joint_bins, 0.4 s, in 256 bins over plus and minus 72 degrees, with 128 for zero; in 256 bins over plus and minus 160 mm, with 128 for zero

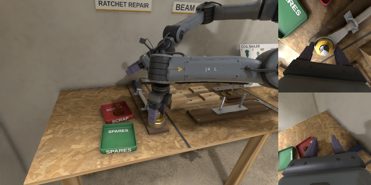R joints 85 35 -105 85 -31 -43 -54, 729 -197 178, 82 -6 -57, -7 -100 0, 46. L joints 61 -9 -26 28 -81 -71 -112, 595 17 61, 0 0 -100, -55 -84 1, 68. Torso joints 435. Base. Camera 667 516 443, 1 -88 -48, -100 -3 4

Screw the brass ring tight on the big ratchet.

128 128 128 128 128 128 128 124 121 126 145 134 132 110 201 184 128 128 128 128
